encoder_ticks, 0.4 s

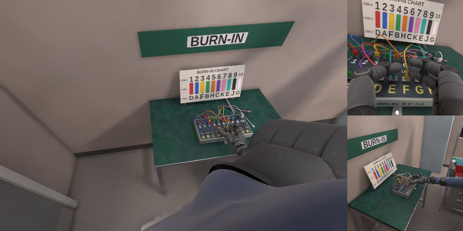R joints -38 8 31 112 1 -10 112, 418 -699 100, 82 -48 -30, -49 -87 8, 13, tips 0 -18 158, 15 17 160, -15 17 161. Torso joints 943. Base. Head -35 50. Camera 112 -51 954, 53 -36 -77, -57 -82 0
1610,2143,2404,3320,2056,1932,3317,13,0,-18,158,15,17,160,-15,17,161,943,0,0,2048,1651,2618

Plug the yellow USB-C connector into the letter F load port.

1613,2141,2402,3316,2059,1935,3313,14,0,-19,158,15,17,160,-15,17,161,943,0,0,2048,1652,2617
